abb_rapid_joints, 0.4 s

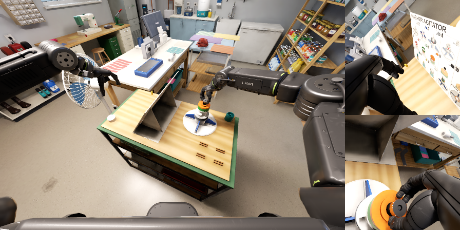R joints 99 35 -116 72 -84 46 -164, 643 -195 216, -16 -7 -98, 91 37 -17, 31, tips 13 17 104, 20 61 105, 6 61 105, -8 33 55, -18 32 49. L joints 105 63 -97 97 91 -58 10, 574 282 353, 1 -1 -100, -90 43 -1, 80, tips 12 7 104, 20 -86 105, 6 -85 105, -8 -34 55, -18 -33 50. Torso joints 851. Base. Head 0 49. Camera 133 1 669, 66 0 -75, 0 -100 0
T_ROB_R: MoveAbsJ [98.7,34.8,-115.9,72.3,-83.8,46.2,-164.4], vmax, fine, tool0;
T_ROB_R: g_MoveTo 31.2;
T_ROB_R: Set_thumb [12.6,17.4,104.0];
T_ROB_R: Set_index [20.2,61.2,105.1];
T_ROB_R: Set_middle [5.5,61.2,105.1];
T_ROB_R: Set_ring [-8.2,33.3,55.3];
T_ROB_R: Set_little [-18.1,32.4,48.8];
T_ROB_L: MoveAbsJ [104.9,63.4,-97.2,97.1,91.4,-57.9,9.9], vmax, fine, tool0;
T_ROB_L: g_MoveTo 79.8;
T_ROB_L: Set_thumb [12.1,6.9,104.3];
T_ROB_L: Set_index [19.9,-85.7,105.4];
T_ROB_L: Set_middle [5.6,-85.3,105.0];
T_ROB_L: Set_ring [-8.2,-34.1,55.1];
T_ROB_L: Set_little [-17.7,-33.1,49.5];
Set_torso [851.4];
Set_base [0.0,0.0,0.0];
Set_head [-0.1,48.6];

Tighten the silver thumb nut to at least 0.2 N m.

T_ROB_R: MoveAbsJ [98.5,34.8,-115.7,72.1,-83.5,46.2,-164.7], vmax, fine, tool0;
T_ROB_R: g_MoveTo 24.0;
T_ROB_R: Set_thumb [12.6,21.4,104.0];
T_ROB_R: Set_index [20.2,57.2,105.1];
T_ROB_R: Set_middle [5.5,56.2,105.1];
T_ROB_R: Set_ring [-8.2,33.3,55.4];
T_ROB_R: Set_little [-18.0,32.4,49.2];
T_ROB_L: g_MoveTo 79.9;
T_ROB_L: Set_thumb [12.2,6.3,104.5];
T_ROB_L: Set_index [19.8,-84.9,105.4];
T_ROB_L: Set_middle [4.8,-86.1,105.7];
T_ROB_L: Set_ring [-8.3,-34.2,54.7];
T_ROB_L: Set_little [-17.5,-33.1,49.7];
Set_head [0.0,48.6];
